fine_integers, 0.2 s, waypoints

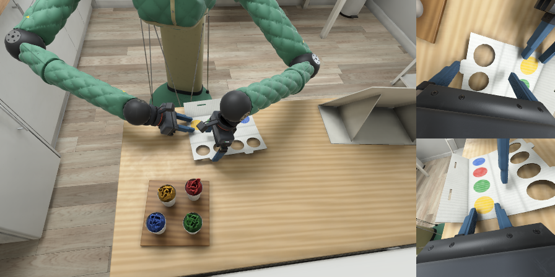R 664 242 16, -33 77 -55, 92 40 0, 40. L 744 342 39, 8 -24 -97, -92 -39 2, 110. Camera 1150 371 724, -53 -6 -85, -19 98 5
66450,24213,1609,-12255,-18652,-6624,4000,74428,34233,3942,24705,-16393,2975,11000

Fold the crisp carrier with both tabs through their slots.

66261,24226,66,-12407,-18878,-6432,4000,73479,33746,6689,24586,-16386,2908,11000
